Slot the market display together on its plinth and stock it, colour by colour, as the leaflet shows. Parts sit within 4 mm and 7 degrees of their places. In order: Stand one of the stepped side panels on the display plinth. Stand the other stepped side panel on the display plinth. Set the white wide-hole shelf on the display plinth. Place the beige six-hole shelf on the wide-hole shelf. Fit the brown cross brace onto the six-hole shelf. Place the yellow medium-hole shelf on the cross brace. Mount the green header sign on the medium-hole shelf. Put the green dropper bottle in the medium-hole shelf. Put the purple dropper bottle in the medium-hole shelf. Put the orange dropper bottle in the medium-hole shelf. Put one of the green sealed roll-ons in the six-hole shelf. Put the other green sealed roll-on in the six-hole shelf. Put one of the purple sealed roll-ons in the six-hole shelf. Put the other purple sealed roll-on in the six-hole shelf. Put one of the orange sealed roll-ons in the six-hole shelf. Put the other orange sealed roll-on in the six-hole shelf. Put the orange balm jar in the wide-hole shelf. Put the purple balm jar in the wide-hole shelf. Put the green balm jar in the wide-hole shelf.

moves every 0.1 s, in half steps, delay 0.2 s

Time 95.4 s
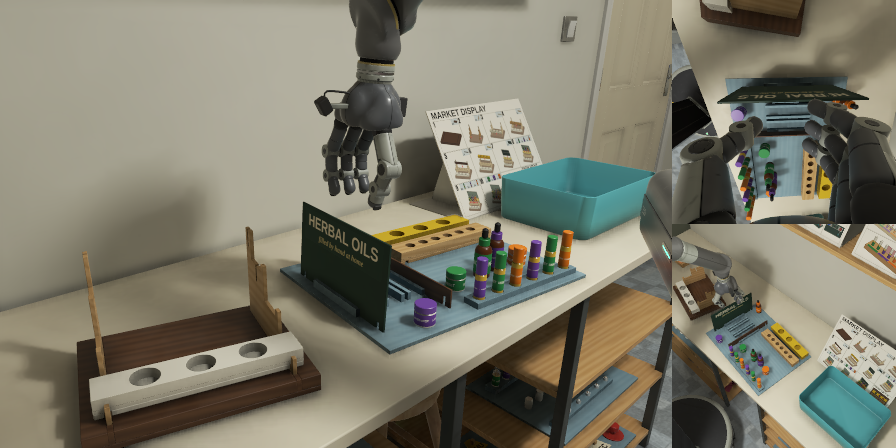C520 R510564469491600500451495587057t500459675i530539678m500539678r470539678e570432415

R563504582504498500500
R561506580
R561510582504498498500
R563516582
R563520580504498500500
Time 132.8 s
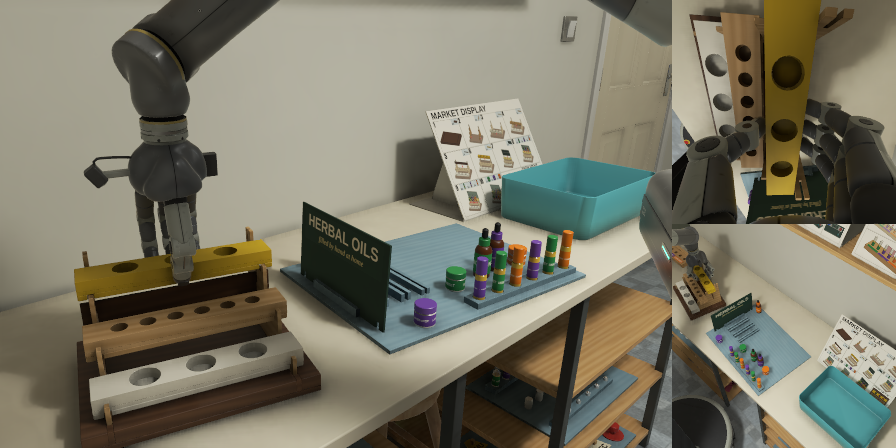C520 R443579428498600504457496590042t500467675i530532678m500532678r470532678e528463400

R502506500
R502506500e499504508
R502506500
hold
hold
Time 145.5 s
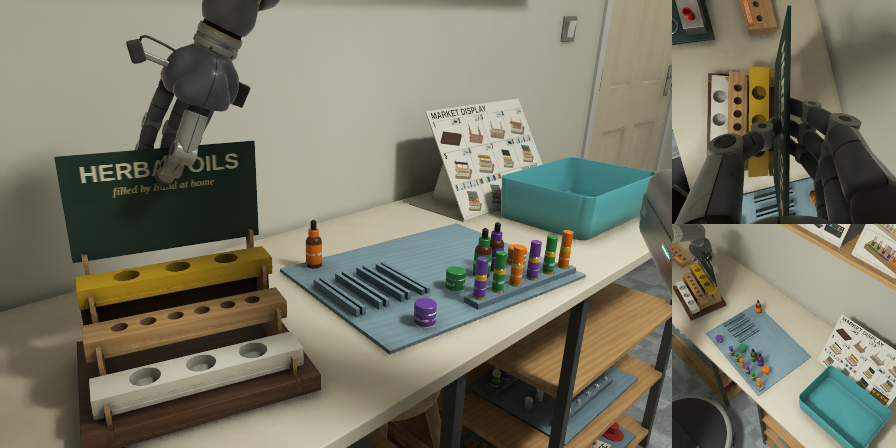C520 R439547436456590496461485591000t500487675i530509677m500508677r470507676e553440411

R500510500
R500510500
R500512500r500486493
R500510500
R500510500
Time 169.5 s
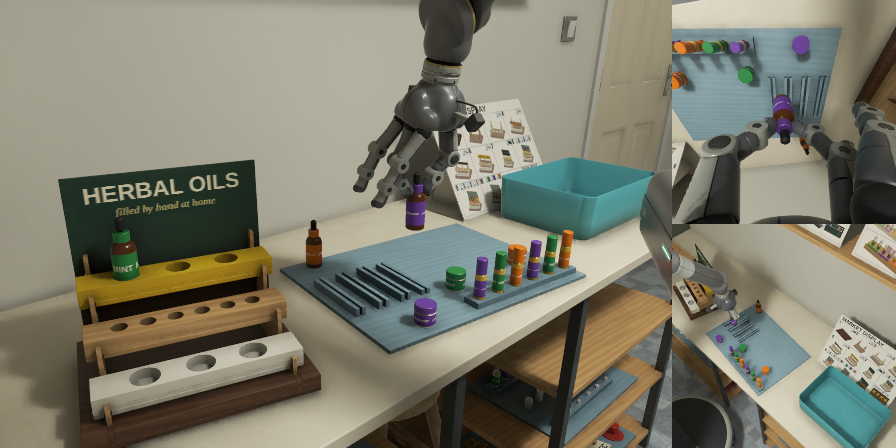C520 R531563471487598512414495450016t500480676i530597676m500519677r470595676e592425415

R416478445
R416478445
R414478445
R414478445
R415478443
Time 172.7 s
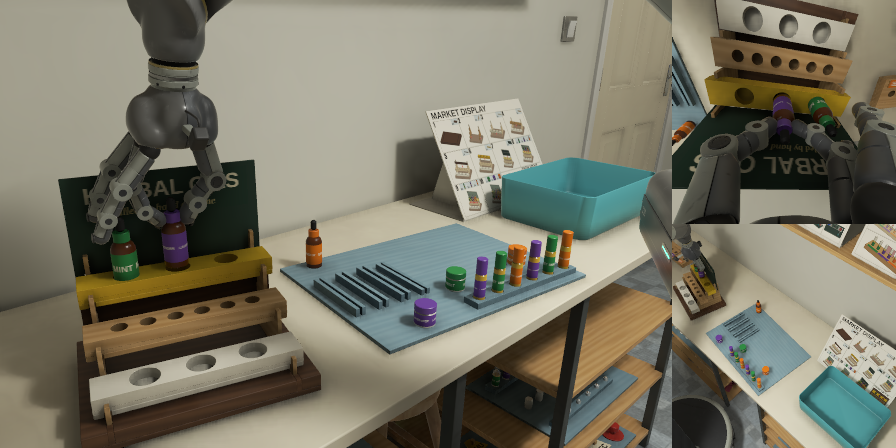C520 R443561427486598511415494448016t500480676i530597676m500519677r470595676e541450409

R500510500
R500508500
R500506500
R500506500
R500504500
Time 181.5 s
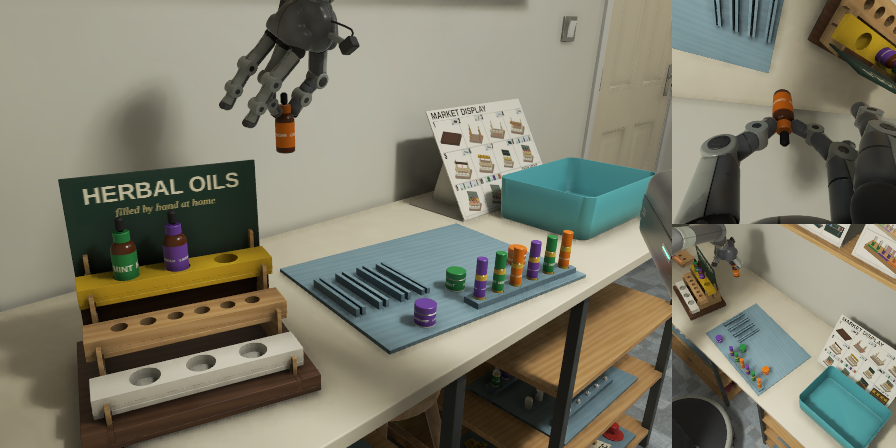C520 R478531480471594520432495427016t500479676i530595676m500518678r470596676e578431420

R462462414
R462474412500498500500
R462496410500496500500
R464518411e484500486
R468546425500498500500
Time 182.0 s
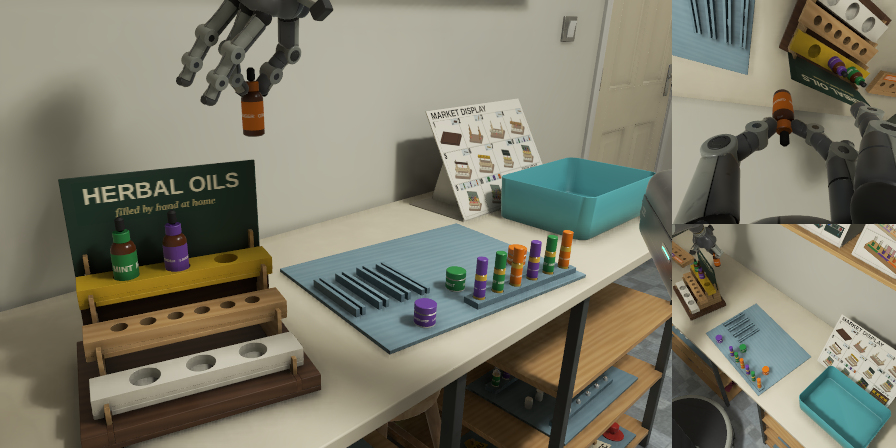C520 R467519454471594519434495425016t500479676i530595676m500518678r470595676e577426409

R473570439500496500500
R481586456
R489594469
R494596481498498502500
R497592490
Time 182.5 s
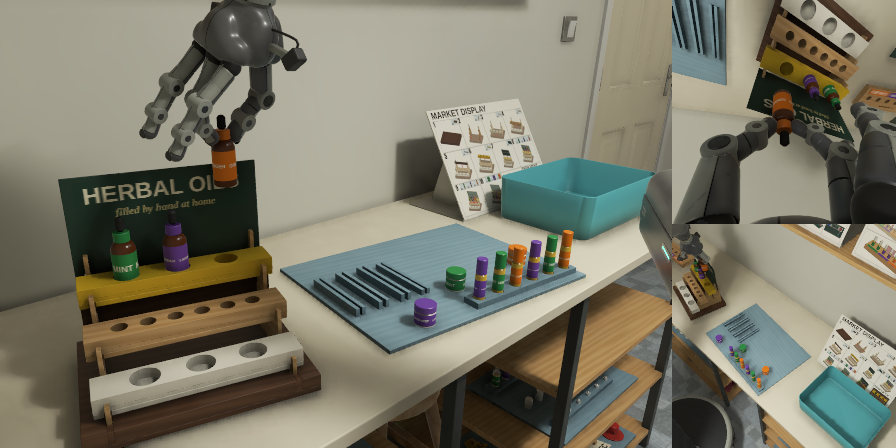C520 R460534438471594519435495424016t500479676i530595676m500518678r470595676e569429407

R500576496500498502500
R502558498
R500534500500498500500
R500516500
R500506500
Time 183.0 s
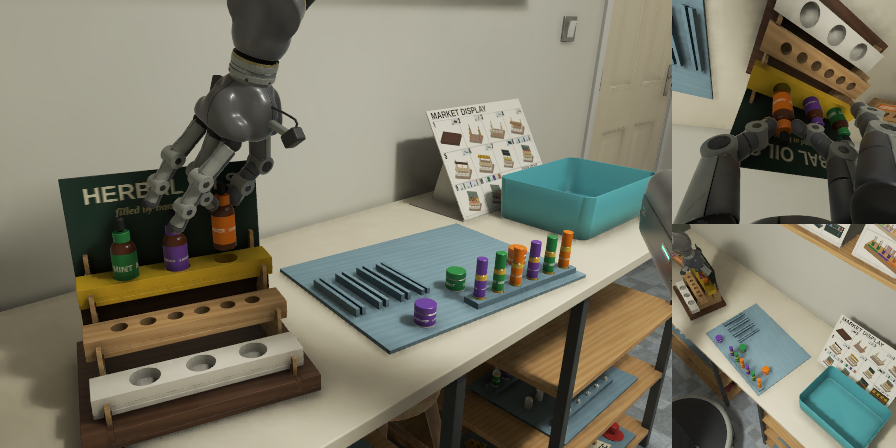C520 R459558434470594518437494423016t500479676i530595676m500518678r470595676e560435410

hold
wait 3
R502502500
R502506500498500498500
R500510500
R498510500500500500500
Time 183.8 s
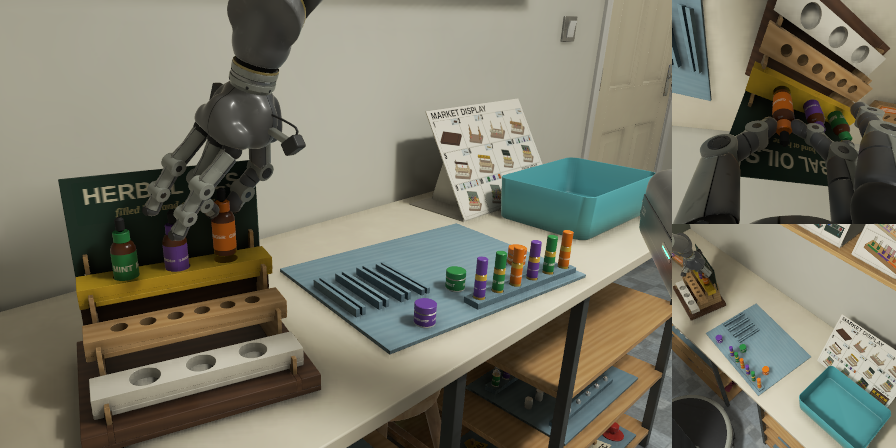C520 R459559434470594518437494423016t500479676i530595676m500518678r470595676e559436411

R500510500
R502510500
R500512500
R500512500
R500508500
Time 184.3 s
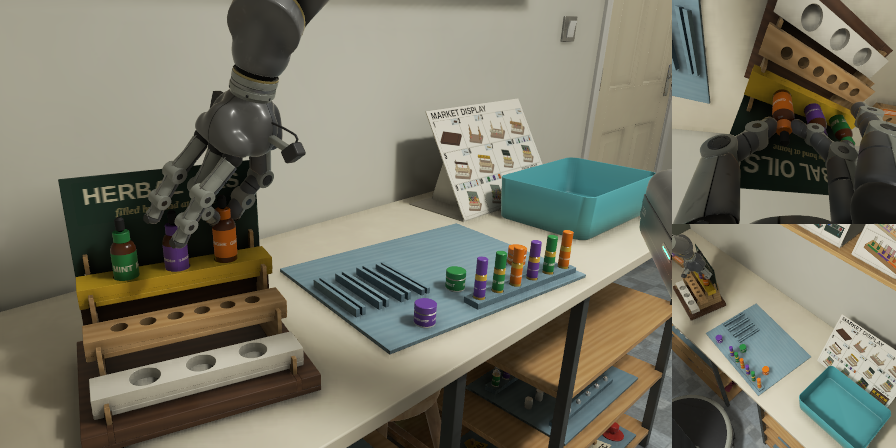C520 R459562434471594517437494423016t500479676i530595676m500518678r470595676e557437411

R502506500
R500506500
R500504500
R500502500
hold
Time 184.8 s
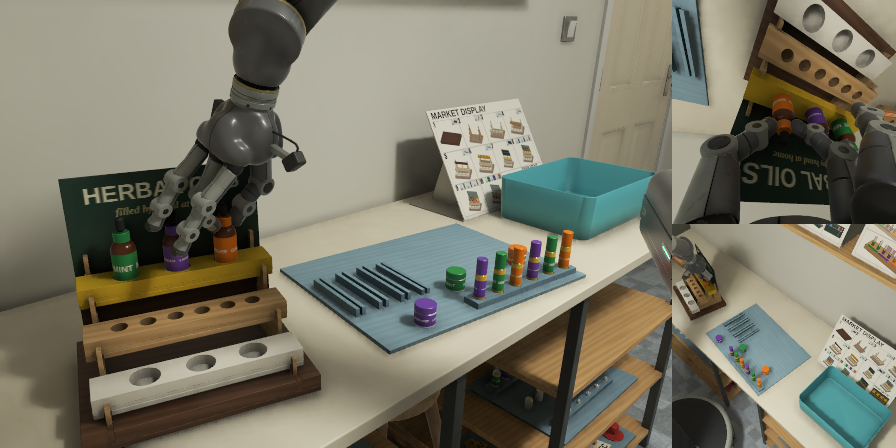C520 R459565434471594517437494423016t500479676i530595676m500518678r470595676e556438412

hold
R500498500t500506498m500491497
Rt500499500m500499500
R500498500t500498500m500501500
R500494500t500497500m500503500
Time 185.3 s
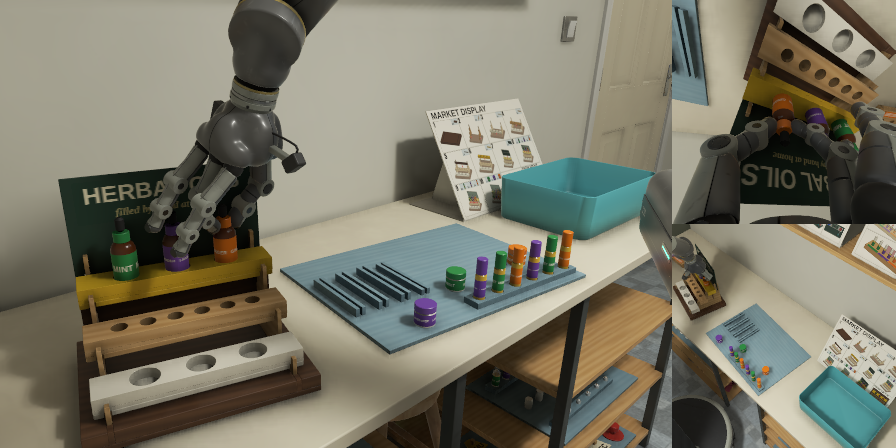C520 R459565434471594517437494423016t500479676i530595676m500518678r470595676e556438412

R500482500t500497500m500504500
R500470500t500495500i500508496m500506500r500508496
R500456500i500518490r500517491
R504450502i500520488r500520488
R517454506498506498500i500518488r500516490
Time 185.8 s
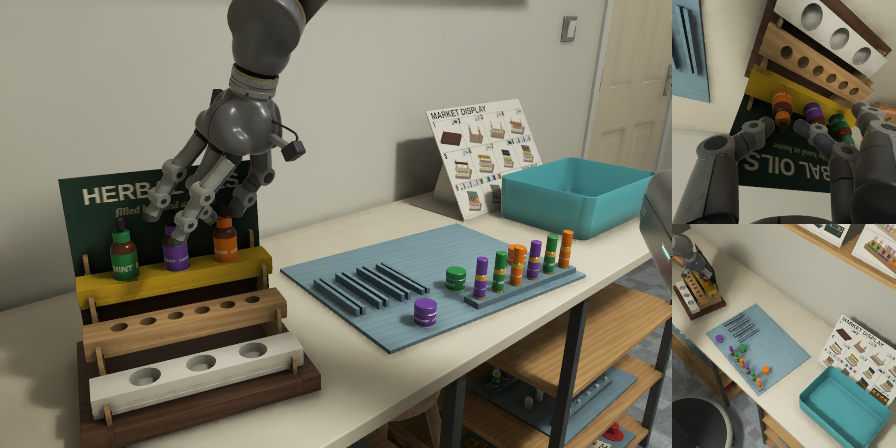C520 R459560434470594517437494423026t500474676i530599674m500524678r470598675e558437411

R536468512494512499500i500513490r500514489
R563484521492516499500i500509493r500510492
R586496531490520497500r500507494
R596502534490522497500i500503497
R598508534490520497500i500501499
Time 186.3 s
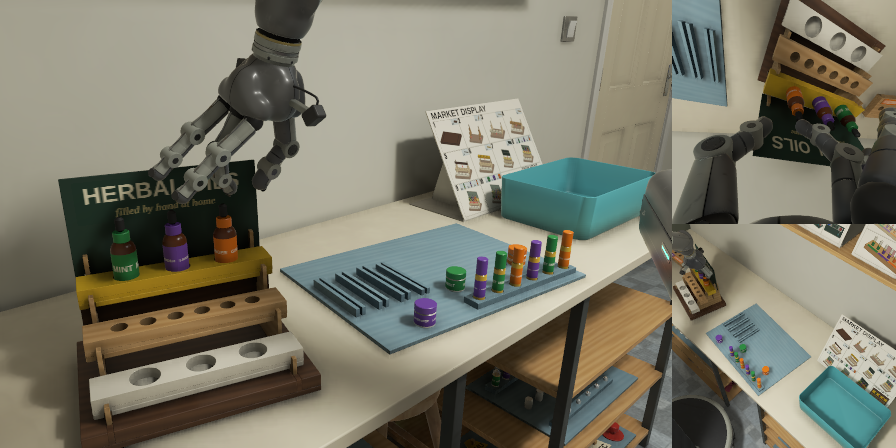C520 R470551438473595516430491430031t500472676i530623659m500526678r470622659e567431410

R600512533489520495500r500501499
R600514535491520495500
R600516535492520497500
R600516533492520497500
R600516533491520495500
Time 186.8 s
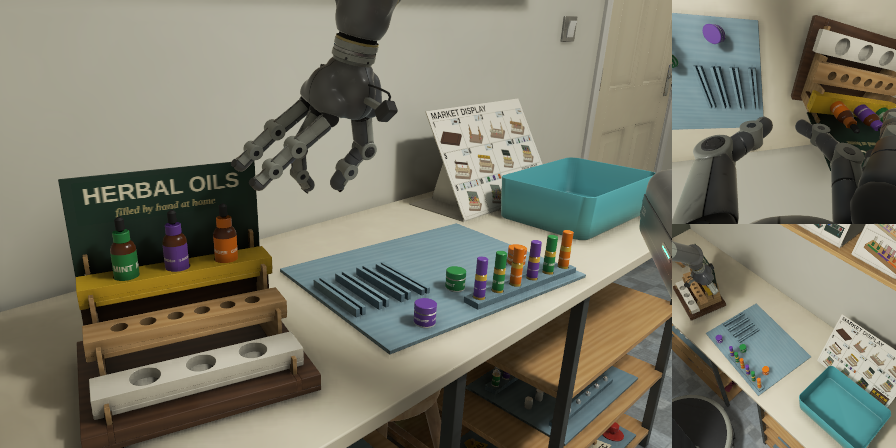C520 R498554448478597512417488446031t500472676i530624657m500526678r470624657e582425409

R600518533491520495500
R600520535491520495500
R600520535493520495500
R598522534493520495500
R598526534493522495500e528502515
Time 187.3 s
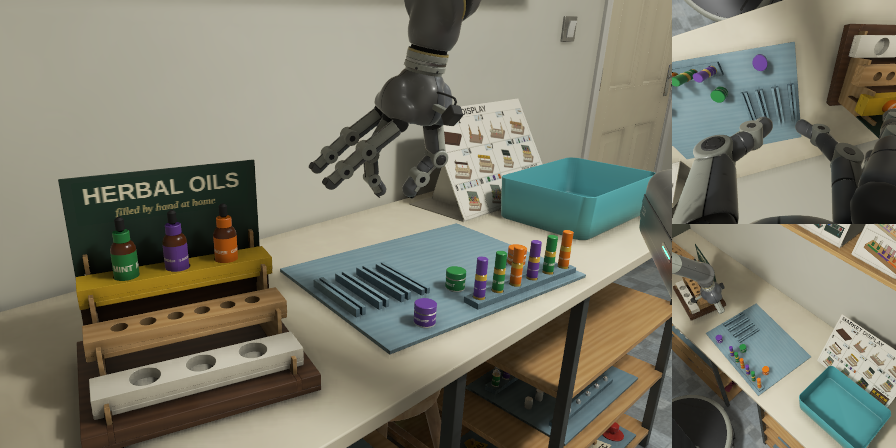C520 R526559457482598508408486464031t500472676i530624657m500526678r470624657e592422408

R598530534493522495500
R596532534493522495500
R594536532493522495500
R592542530493524495500
R586552529493524493500
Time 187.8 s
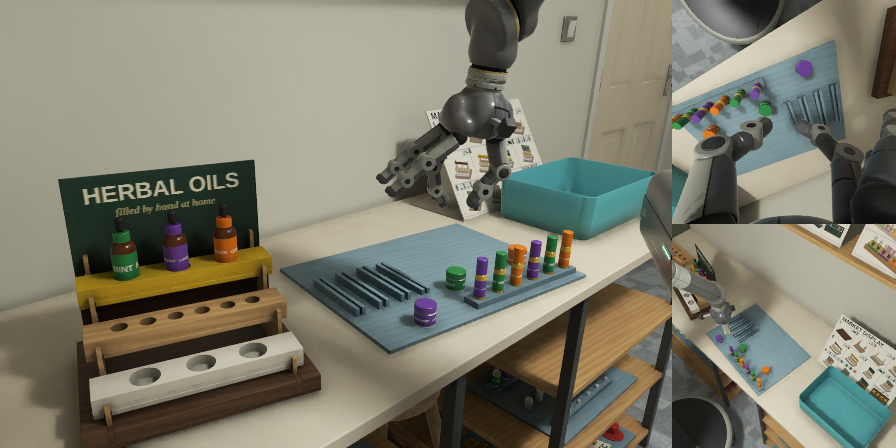C520 R553567467488599505402488484031t500472676i530624657m500526678r470624657e600422412

R575560526493524493500
R550560517495520494500
R527554509497514494500
R510536503500508496500
R500518502
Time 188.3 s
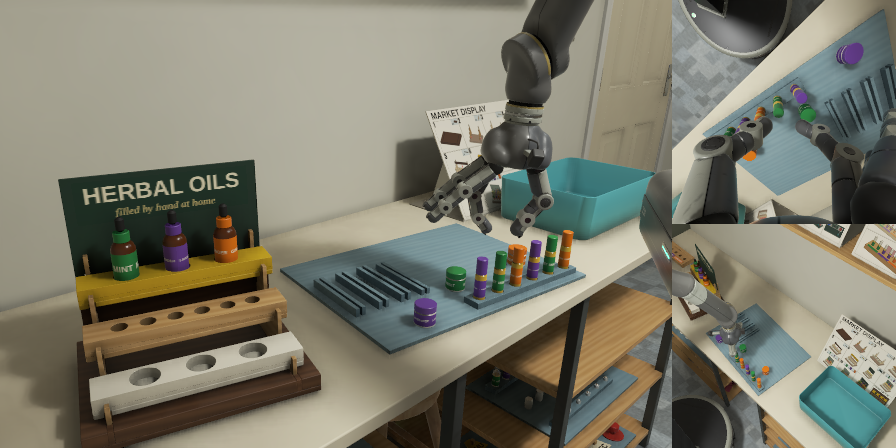C520 R572582473493600500400493506031t500472676i530624657m500526678r470624657e602429426

R500506500
hold
hold
hold
R500512500
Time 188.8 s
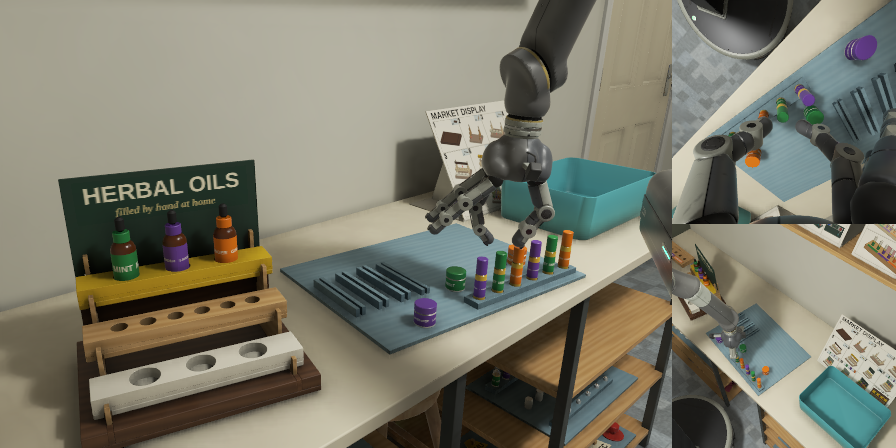C520 R573586473494600500401494508031t500472676i530624657m500526678r470624657e601431430

R500526500
R500532500
R500530500
R500522500
R500512500
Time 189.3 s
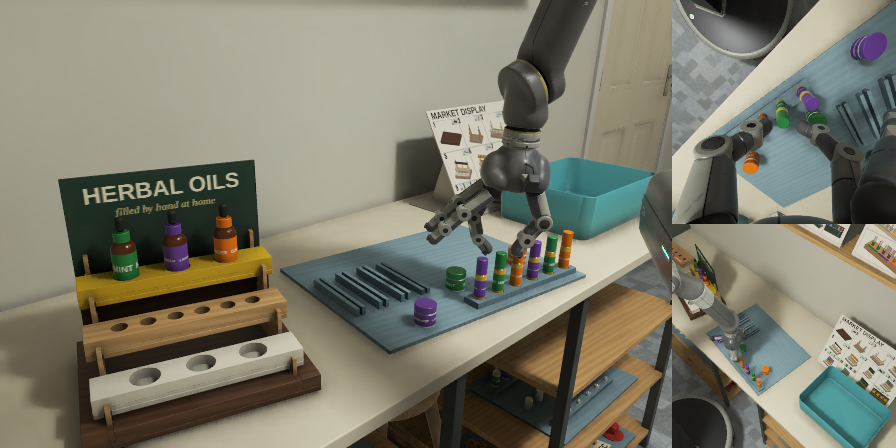C520 R573592473494600500401494508031t500472676i530624657m500526678r470624657e599434434

hold
hold
hold
Rt500505500m500494500
hold
Rt500505500
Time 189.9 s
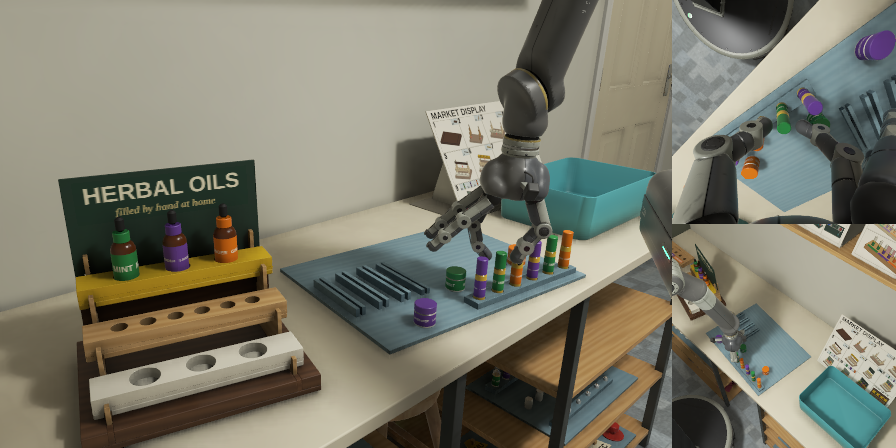C520 R573594473494600500401494508031t500472676i530624657m500526678r470624657e598436436

Rt500505500m500494500
Rt500505500m500494500
Rt500505500m500494500
Rt500501500m500498499
Rt500505498i500497502m500491496r500498502
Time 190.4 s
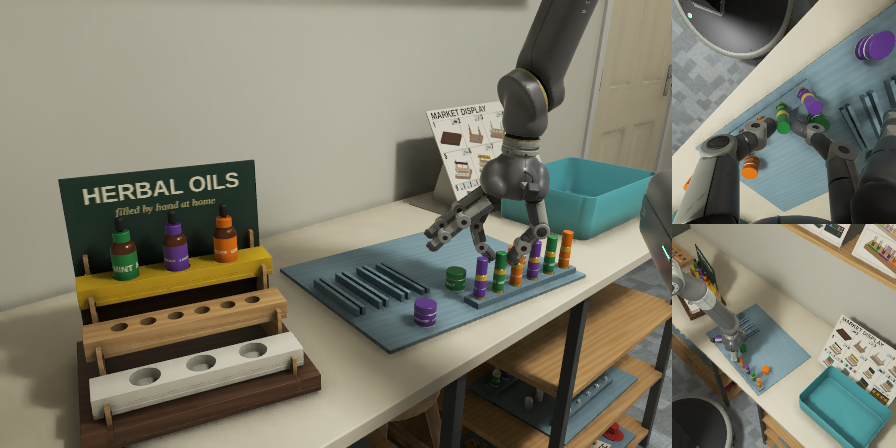C520 R573594473494600500401494508018t500478676i530624657m500519678r470624657e598436436

Rt500509496i500493506m500485493r500493506
Rt500512495i500493506m500482492
R500492500i500492506r500492506
R500478500i500492506m500482493r500492506
R500460500i500492506r500492506
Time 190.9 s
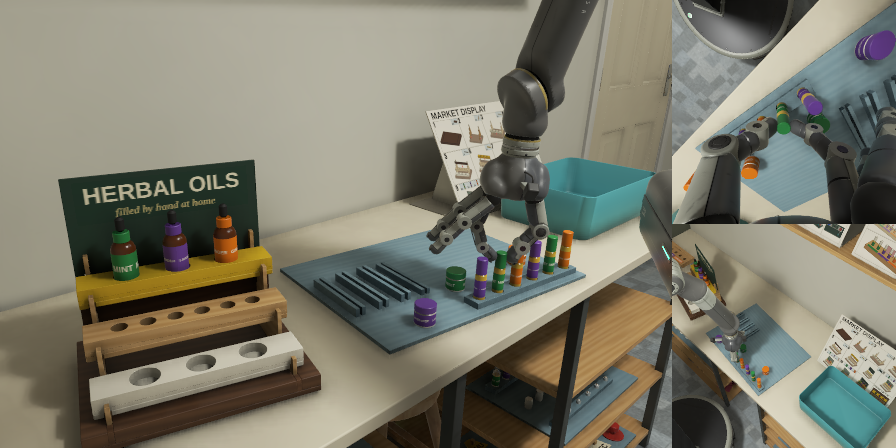C520 R573594473494600500401494508013t500480676i530618662m500517678r470619662e598436436

R498444498i500492505r500492505
R489426493i500492505r500492505
R478412486i500492505r500492505
R465408478i500492505r500492505
R448414469i500492504r500492505
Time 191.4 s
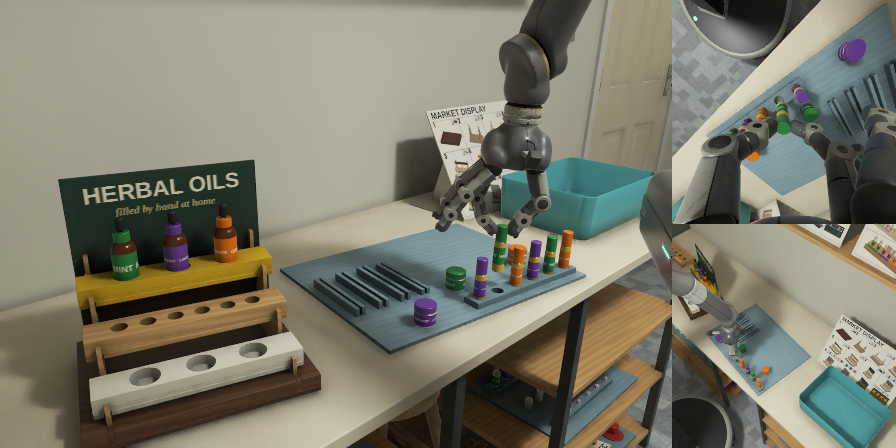C520 R571579472494600501401494508013t500480676i530606670m500517678r470607670e601429426

R434428463
R423444458
R416458453i500496501
R412470449
R408480446
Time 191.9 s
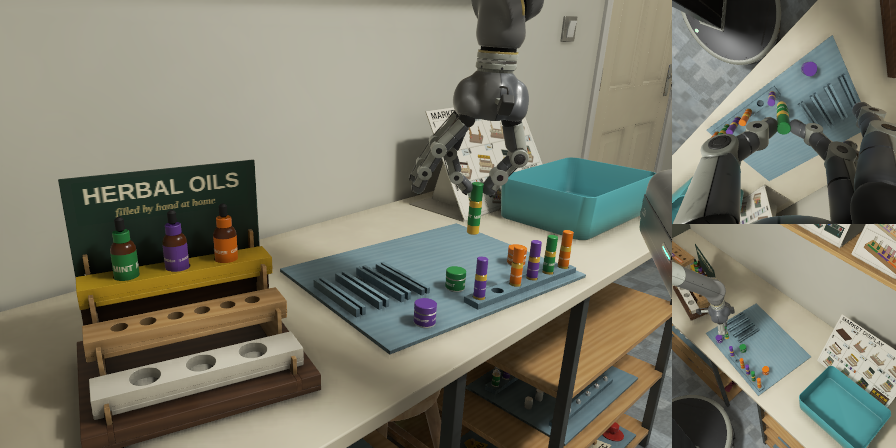C520 R555559463494600501401494508013t500480676i530597675m500517678r470598675e599420406

R408486446
R408490448
R408492448
R408494446
R408494446
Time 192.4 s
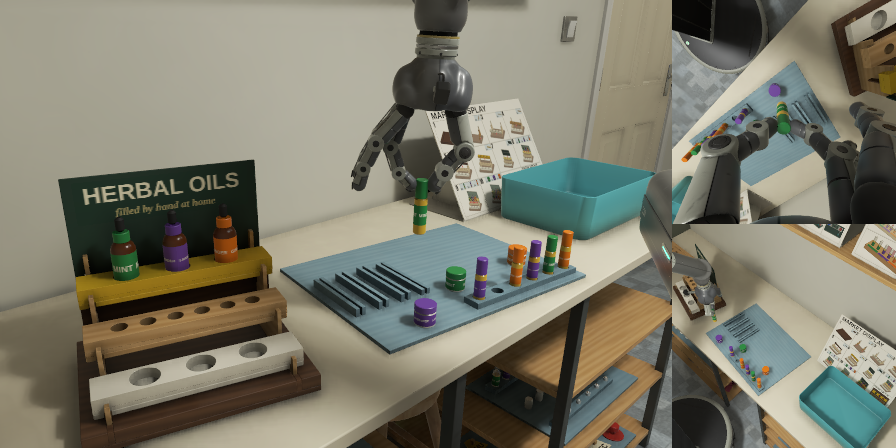C520 R532554449495600501400495508013t500480676i530594676m500517678r470598676e593420402

R410492445
R408492446
R408492446e458518517
R408492448
R410492447
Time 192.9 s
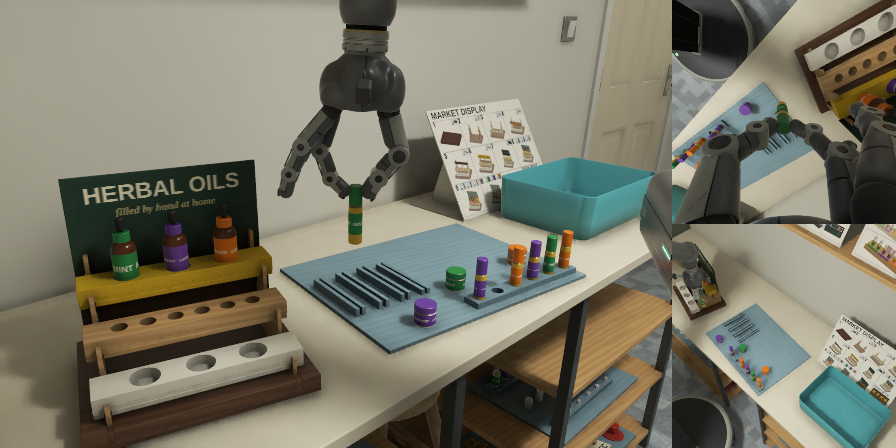C520 R504552432495600501400495508013t500480676i530594676m500517678r470598676e582423404

R410492445
R408492446
R408492448
R408494448
R408494448
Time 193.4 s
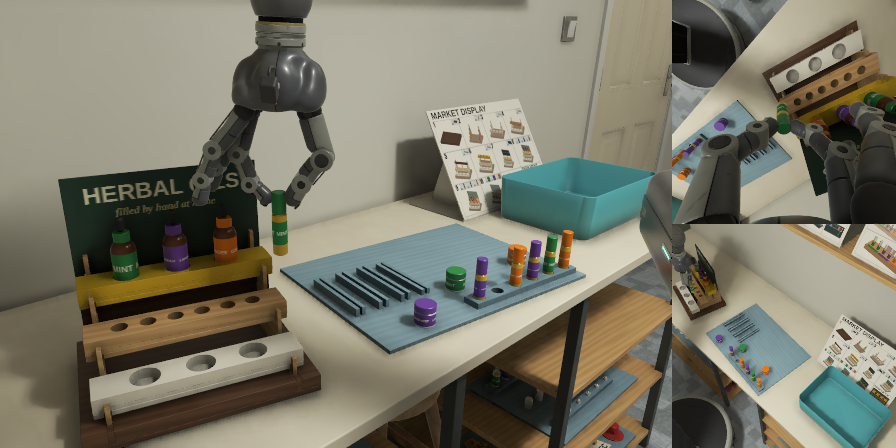C520 R478550417495600501400495508013t500480676i530594676m500517678r470598676e568429406

R406498450
R404504454
R405514460500498502500
R404524468
R410538484
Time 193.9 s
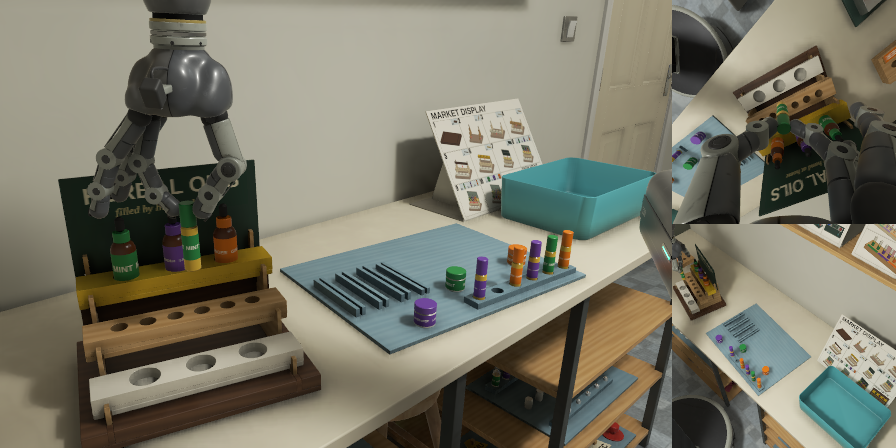C520 R455549405495600501400495508013t500480676i530594676m500517678r470598676e549441404

R418556503
R437562517
R460556524
R480540522
R493522513
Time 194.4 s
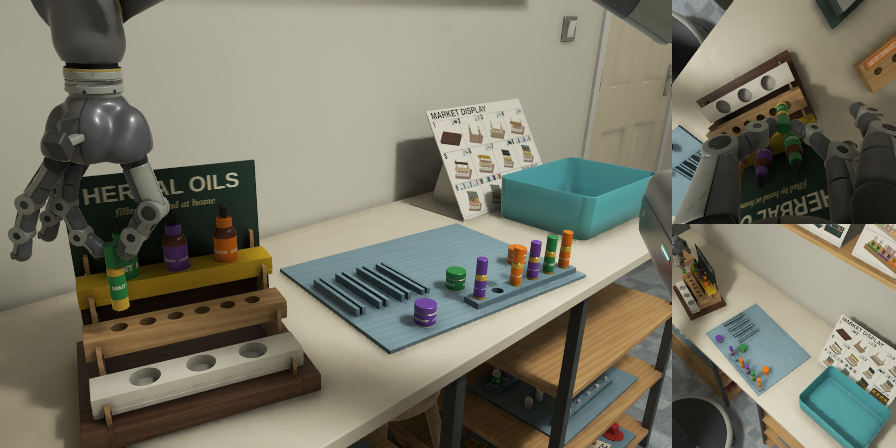C520 R431563402496600500400496508013t500480676i530594676m500517678r470598676e529462401

R499510506
hold
hold
hold
R500500500
R498502502
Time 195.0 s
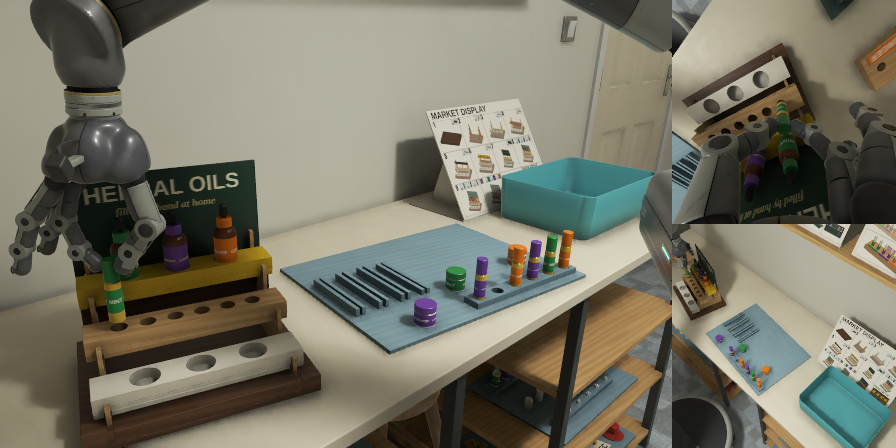C520 R429568404494600500400494507013t500480676i530594676m500517678r470598676e526467403

R498506502
R500510500
R502512500
R500510500
R500510502
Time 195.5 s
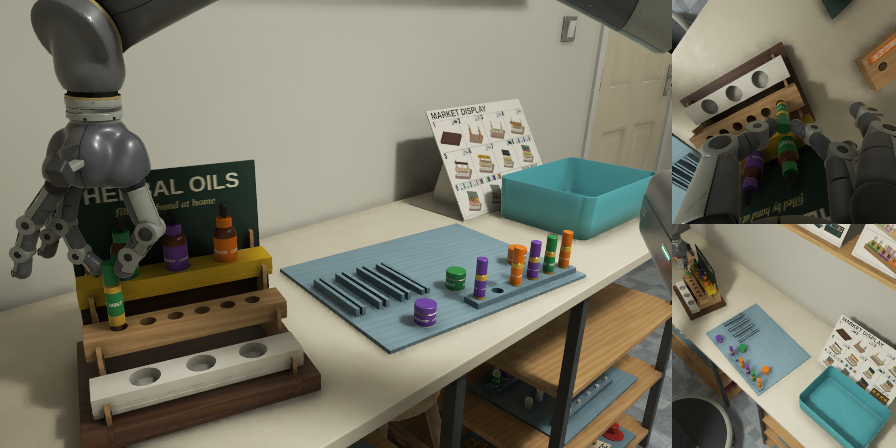C520 R429570405494600500400494507013t500480676i530594676m500517678r470598676e526468403

R500510500
R500510500
R500510500
R500508500
R502506500
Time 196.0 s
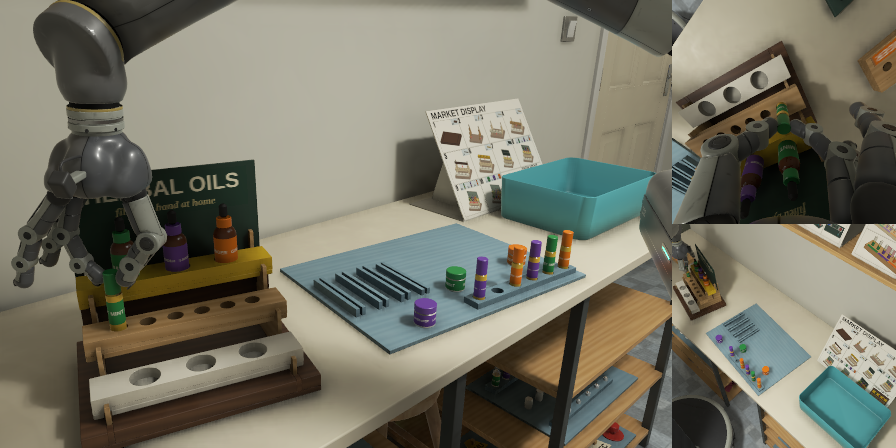C520 R429572405494600501400494508013t500480676i530594676m500517678r470598676e525469403

R502506500
R500504500
hold
R500500500
hold
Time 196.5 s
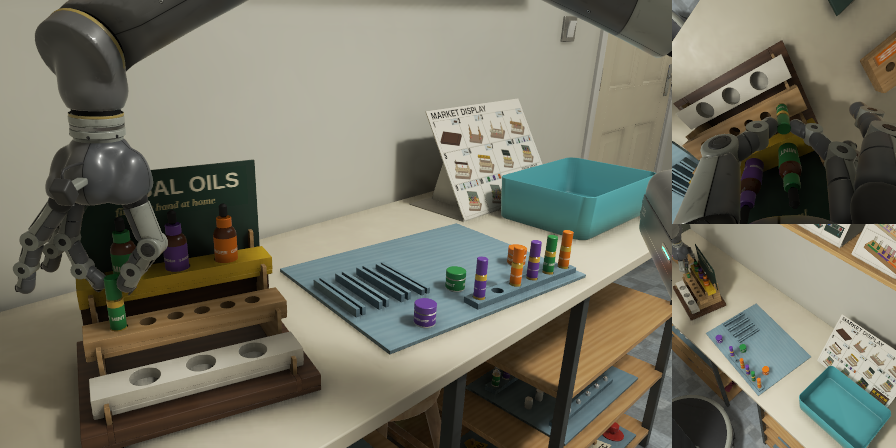C520 R429574405494600501400494508013t500480676i530594676m500517678r470598676e525470403

Rt500509497m500486495
Rt500504499m500495499
R500498500t500499500m500501500
Rt500498500m500502500
R500496500t500497500m500503500
R500484500t500496500m500503500
R500470500t500494500i500513494m500506500r500512493
R502452502t500496500i500520489r500515491e506484503
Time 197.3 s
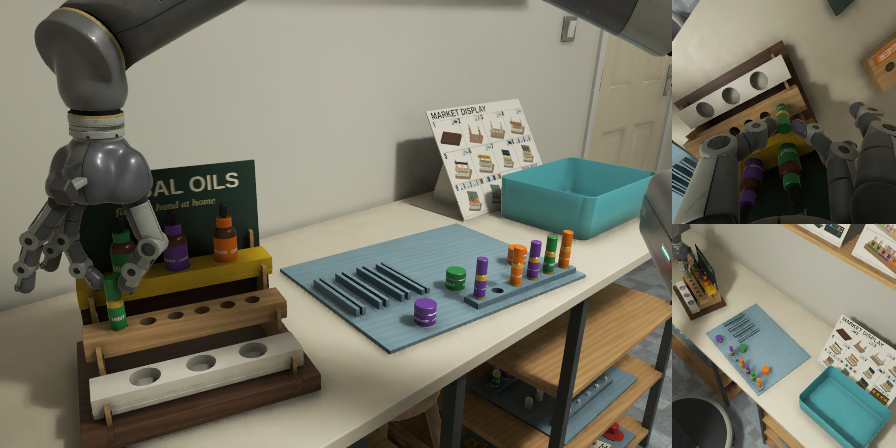C520 R429574405494600501400494507018t500478676i530594676m500519678r470598676e525470403

R504436504i500522487m500503500r500515490
R513416509t500499500i500518488r500513491
R524404516i500512491r500512490
R543408529500500498500i500508494r500510492
R563424543r500505495
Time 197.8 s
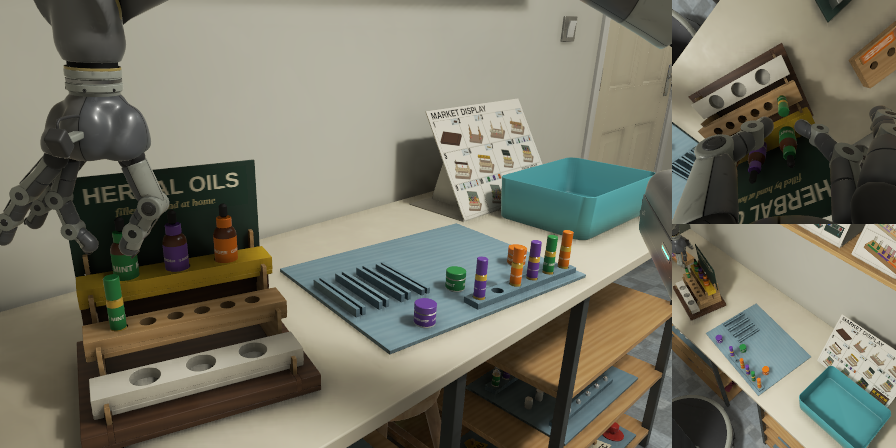C520 R430559405494600501400494507028t500473676i530616664m500525678r470614666e529462403

R580448556r500503497
R589472563r500505496
R594492564
R594502564r500505496
R594506564r500504496e567462523
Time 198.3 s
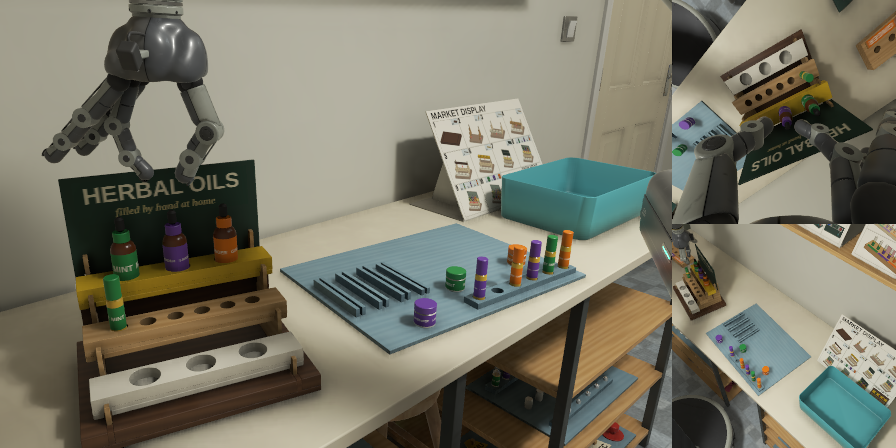C520 R448541418494600501400494507028t500473676i530625657m500525678r470619662e546444408

R596506566r500502498
R596508566
R594508564
R594506564
R594506566
